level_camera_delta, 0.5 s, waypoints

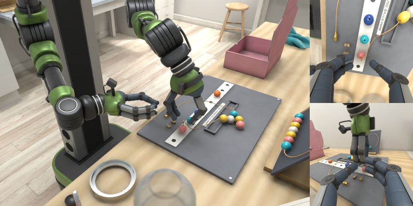R -9 439 590, 99 0 -16, -16 0 -99, 15, tips 0 -17 146, 12 15 146, -12 15 147. L 83 460 566, 0 100 0, 86 0 -51, 34, tips 0 26 145, 12 -25 147, -12 -25 147. Base. Camera 523, 0 59 81, 100 0 0

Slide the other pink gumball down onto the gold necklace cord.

R500500500500500500501t500500499i500500500m500500500 L500534500500536500500t500500500i500500500m500500500 B500500500
